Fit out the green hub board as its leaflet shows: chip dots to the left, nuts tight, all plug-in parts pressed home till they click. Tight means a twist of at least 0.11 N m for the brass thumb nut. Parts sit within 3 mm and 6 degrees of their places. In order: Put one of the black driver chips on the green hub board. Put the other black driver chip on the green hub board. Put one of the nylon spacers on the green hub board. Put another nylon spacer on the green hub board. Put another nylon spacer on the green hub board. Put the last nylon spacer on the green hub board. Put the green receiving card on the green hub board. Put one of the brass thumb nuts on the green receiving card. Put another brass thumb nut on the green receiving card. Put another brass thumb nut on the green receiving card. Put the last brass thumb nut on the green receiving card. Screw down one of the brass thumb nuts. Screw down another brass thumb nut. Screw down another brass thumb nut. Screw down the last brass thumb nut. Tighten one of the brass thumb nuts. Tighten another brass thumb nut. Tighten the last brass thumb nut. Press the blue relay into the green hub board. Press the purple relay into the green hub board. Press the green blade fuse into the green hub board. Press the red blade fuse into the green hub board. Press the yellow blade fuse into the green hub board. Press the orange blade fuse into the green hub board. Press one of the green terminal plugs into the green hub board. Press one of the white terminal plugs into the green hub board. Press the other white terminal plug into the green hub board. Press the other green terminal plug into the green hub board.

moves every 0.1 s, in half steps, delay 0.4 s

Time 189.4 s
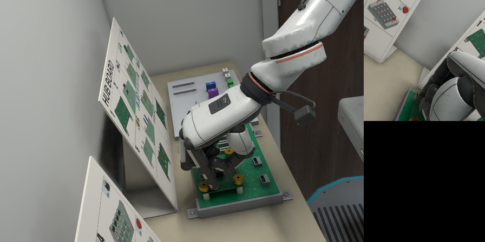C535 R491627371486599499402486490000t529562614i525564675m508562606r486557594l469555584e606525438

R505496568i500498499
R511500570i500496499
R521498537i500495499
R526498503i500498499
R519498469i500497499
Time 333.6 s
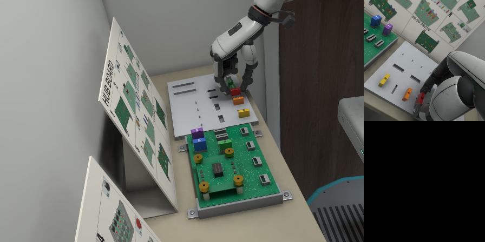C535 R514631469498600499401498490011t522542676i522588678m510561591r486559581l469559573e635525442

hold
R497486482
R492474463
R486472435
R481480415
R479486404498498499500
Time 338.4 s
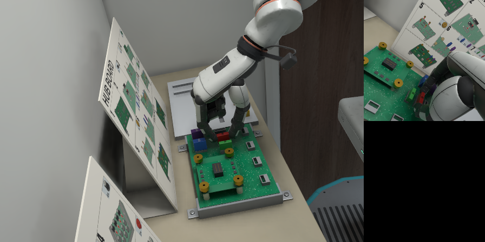C535 R501629414498600500401498490011t522543676i523587678m509564590r486561580l469559573e625523450

R502518501
R502512501
R502504501
R502500501
R502496501i504472489
hold
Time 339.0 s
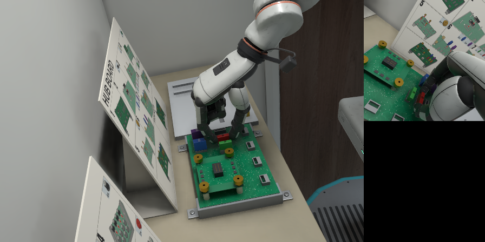C535 R501630414498600500400498491011t522543676i523587678m509564589r485561580l469559572e624523450

hold
R503496500t502521494i502479493
R504494501t500507498i500493498
R506492499t500499500i500501500l500500501
R507488501t500498500l500500501
R507482501t500497500i500500499l501500500
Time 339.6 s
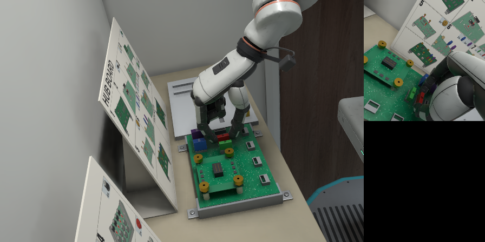C535 R501629414498600500400498491011t522543676i524587678m509564589r485561580l469559572e625523450

R506480502t500497500i500500499l501500500
R506480502t500495500i500503499m500499502r500499502l501499501
R503482502i499504500m500499508r500498506l500499502
R502488501m500499508r500498505l501496505
Rt500499501i498502501m500500509r501498509l501498507
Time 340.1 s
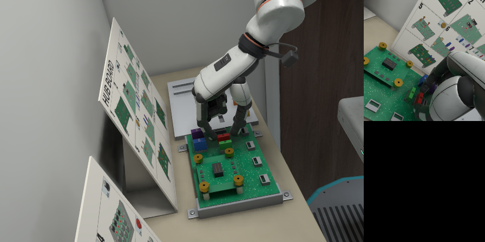C535 R502626414498600500400498491016t522541676i523592678m509564589r485561580l469559573e627524451

Ri499501500m500500504l501499504
Ri499500500m500500503r500499507l501500503
R500498503m500500503r500500503l501500502
R506492512r500500503
R514488527m500500503l500500502
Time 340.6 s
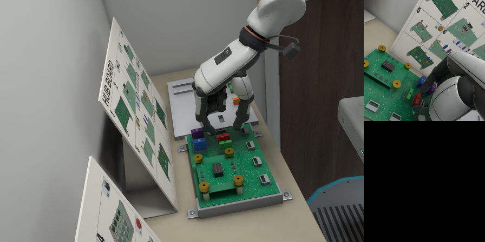C535 R502624414498600500400498490022t521537677i522596678m509563599r486558590l469556580e628524451

R525490546m500500503l500500503
R531498563
R538506577m499499502
R542510579500498500500
R538514574
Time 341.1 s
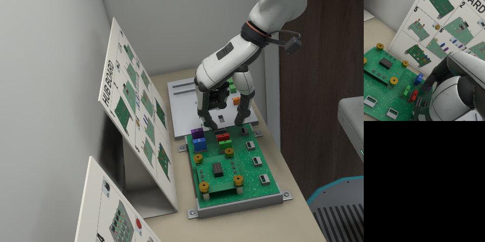C535 R505622420498600500400498490022t521537677i522597678m509563603r486557594l469556583e634524452

R533518567
R527520555
R523520544
R515518530
R508516519
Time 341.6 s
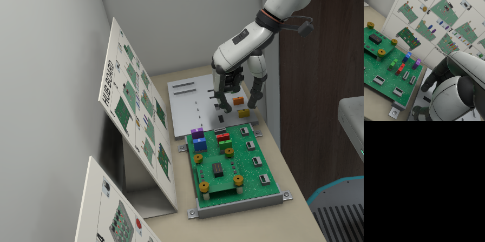C535 R515625439497600499401497489021t521537677i522596678m508562605r486557594l469556584e647528449

R502510510
hold
hold
hold
hold
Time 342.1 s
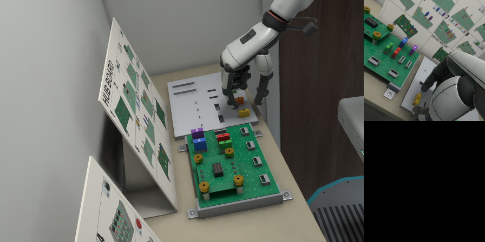C535 R519630446498600499401498489021t521537677i522596678m508562605r486557594l469556584e649528445

hold
R500500500
hold
R500500500
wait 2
R493514499
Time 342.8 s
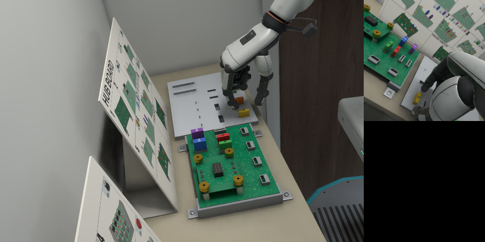C535 R519630446498600500401498490021t521537677i522596678m508562605r486557594l469556584e648528446

R486526499500502500500
R487530500i501500500
R493520499
R498512499m499500500
hold
Ri499500500
hold
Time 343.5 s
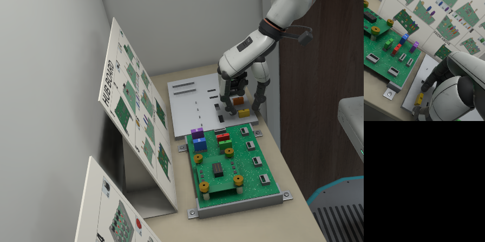C535 R517635446499600500400499490021t521537677i522596678m508562605r486557594l469556584e643526446

Rt500503500i499498500
Rt500506500i500495500
Ri500495500
Rt500505500i501494500
Rt500504500i501494500
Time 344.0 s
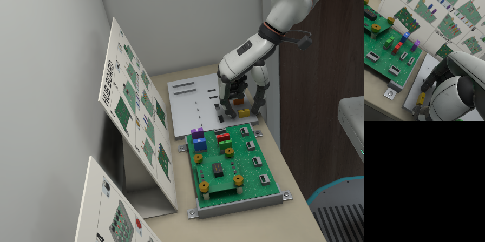C535 R517636445498600500400498490020t522537677i522596678m508562605r486557594l469556584e643526447

Rt499500500i501494500
Rt500502499i500497499
Rt501507498i500494498m500500498r500500498l501500499
Rt501512497i500492497m501500495r500500496l501501496
Rt501512497i500491497
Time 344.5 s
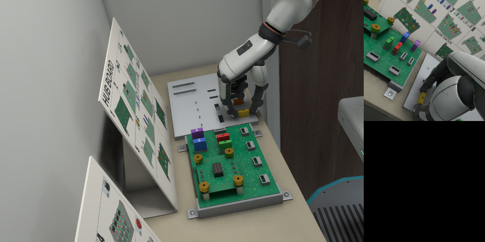C535 R517636445498600500400498490012t522542677i524590679m508561605r486557594l469556584e643526447

Ri500490497m501500495r500500496l501501496
Rm501500496r500500496l501501497
R500498503m500500496r500500496l500501497
R500494503m500500496r500501496l500500497
R500490500m500500496r499501496l500500497
